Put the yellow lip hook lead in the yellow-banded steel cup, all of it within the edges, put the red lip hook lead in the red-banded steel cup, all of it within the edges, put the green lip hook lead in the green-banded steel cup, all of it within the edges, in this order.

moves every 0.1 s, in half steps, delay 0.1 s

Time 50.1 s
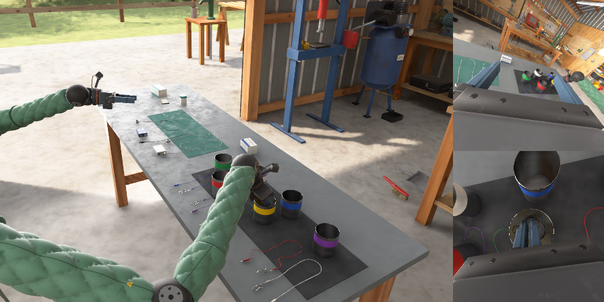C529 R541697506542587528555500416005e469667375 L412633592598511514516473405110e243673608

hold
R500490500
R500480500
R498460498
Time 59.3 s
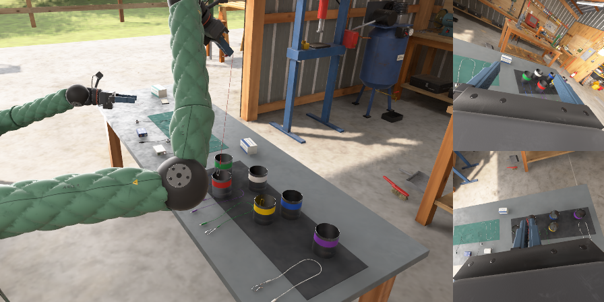C529 R504569527558572538555499417005e475609409 L412633592598511514516473405110e244673608

R482496545
R486496537
R487496529
R491498520
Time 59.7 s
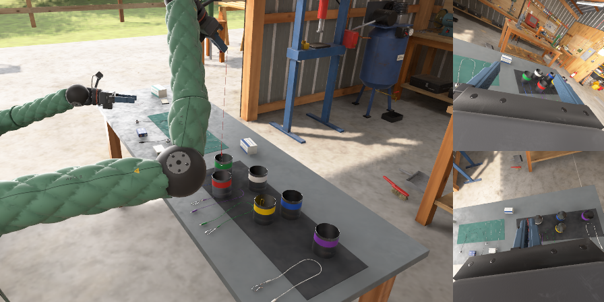C529 R500569538557572539557500418005e474608418 L412633592598510514516473405110e244673608

R493496512
R496496504
hold
R500498496500498500500
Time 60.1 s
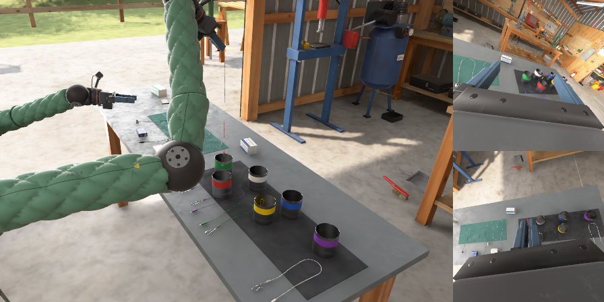C529 R499569542557572540557500418005e473607421 L412633592598510514516473405110e244673608

hold
hold
hold
hold
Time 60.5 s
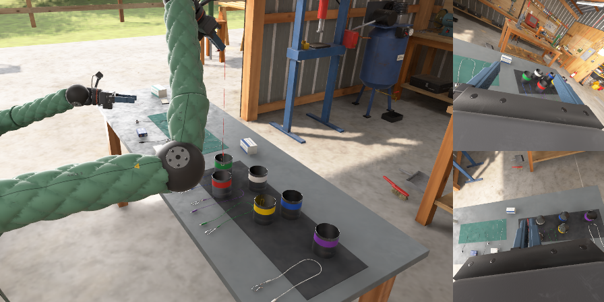C529 R499569542557572540558500418005e473607421 L412633592598510514516473405110e244673608

hold
R502498494
hold
hold
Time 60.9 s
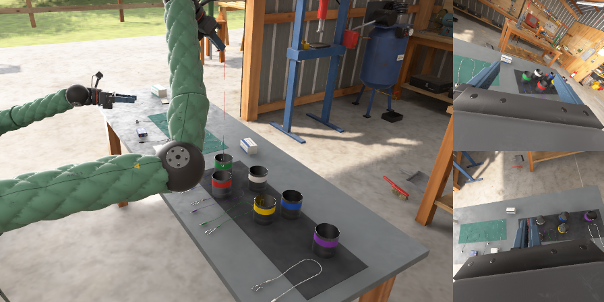C529 R499569542557572540558500418005e473607421 L412633592598510514516473405110e244673608

hold
hold
hold
hold
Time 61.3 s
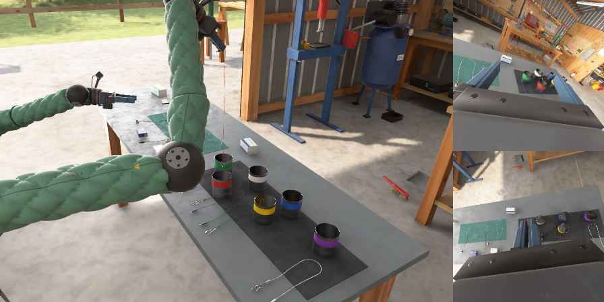C529 R499569542557572540558500418005e473607421 L412633592598510514516473405110e244673608

hold
hold
hold
hold
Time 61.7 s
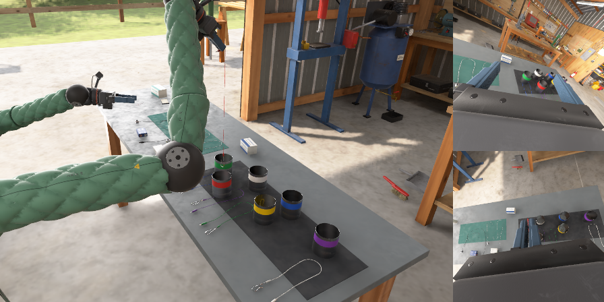C529 R499569542557572540558500418005e473607421 L412633592598510514516473405110e244673608

hold
hold
hold
hold
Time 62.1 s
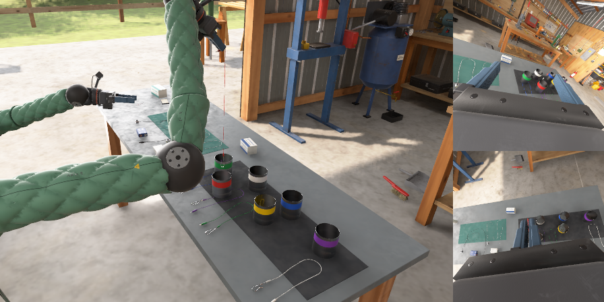C529 R499569542557572540558500418005e473607421 L412633592598510514516473405110e244673608

hold
hold
hold
hold
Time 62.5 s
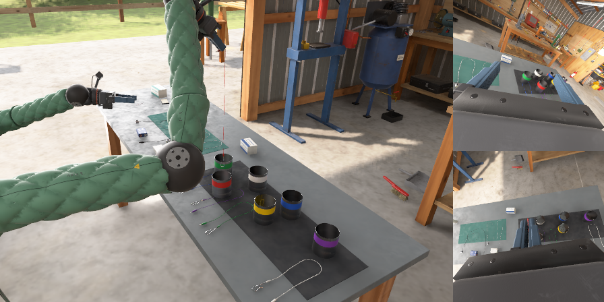C529 R499569542557572540558500418005e473607421 L412633592598510514516473405110e244673608

hold
hold
hold
hold
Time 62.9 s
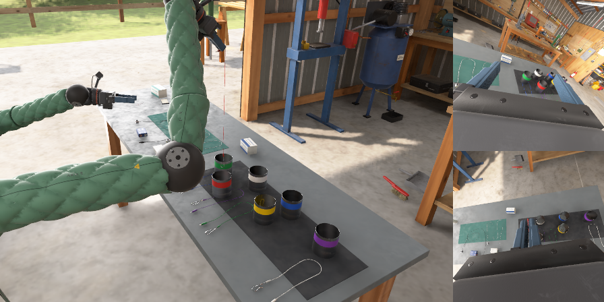C529 R499569542557572540558500418005e473607421 L412633592598510514516473405110e244673608

hold
hold
hold
hold
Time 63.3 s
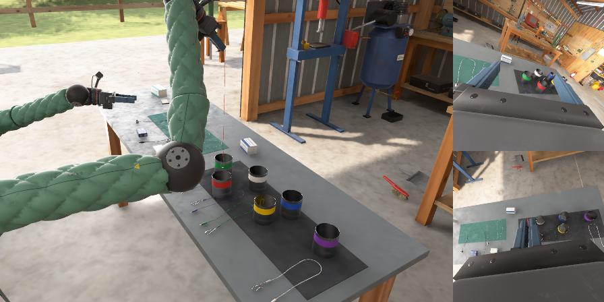C529 R499569542557572540558500418005e473607421 L412633592598510514516473405110e244673608

hold
hold
hold
hold
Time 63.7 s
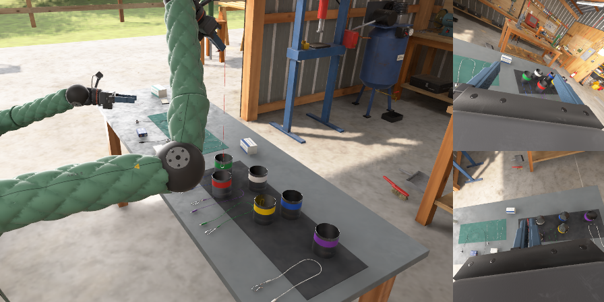C529 R499569542557572540558500418005e473607421 L412633592598510514516473405110e244673608

hold
hold
hold
hold
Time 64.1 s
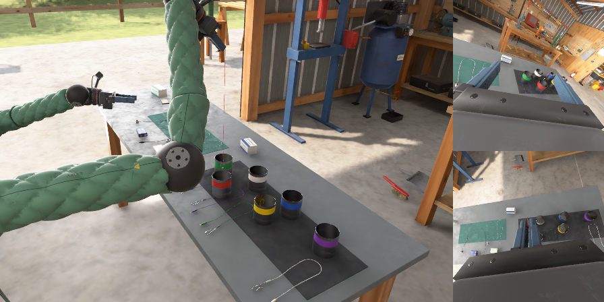C529 R499569542557572540558500418005e473607421 L412633592598510514516473405110e244673608

hold
hold
hold
hold
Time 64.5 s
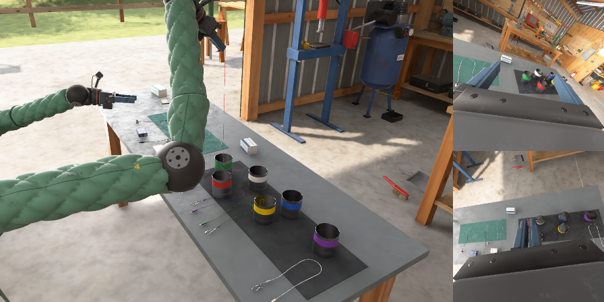C529 R499569542557572540558500418005e473607421 L412633592598510514516473405110e244673608

hold
hold
hold
hold
